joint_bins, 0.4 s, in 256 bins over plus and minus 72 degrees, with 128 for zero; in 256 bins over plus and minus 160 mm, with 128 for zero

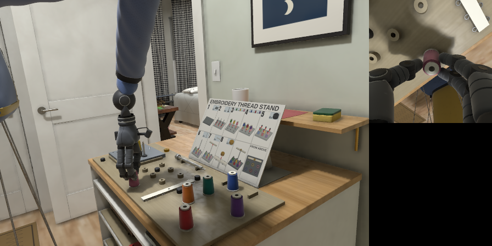R joints 93 42 -126 127 -61 -18 -63, 520 -217 66, -1 0 -100, -60 -80 1, 27, tips 0 -25 176, 15 24 178, -15 24 178. Torso joints 827. Camera 344 -1099 422, 40 89 -21, 90 -42 -8

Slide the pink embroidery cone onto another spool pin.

130 128 129 129 127 129 129 15 128 139 123 128 118 124 128 119 124 128
